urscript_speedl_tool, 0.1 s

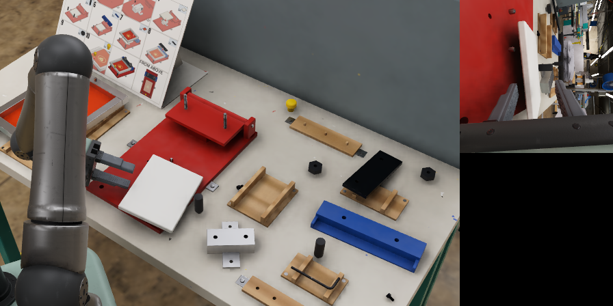R -225 1056 972, 94 30 -16, 29 -95 -11, 52. Base. Camera 1121, 0 71 70, 100 0 0

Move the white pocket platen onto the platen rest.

speedl(in_tool([0.002, 0.000, 0.092, 0.00, 0.00, 0.00]), a=5)
rq_move(135)
set_base([0.000, 0.000, 0.00])
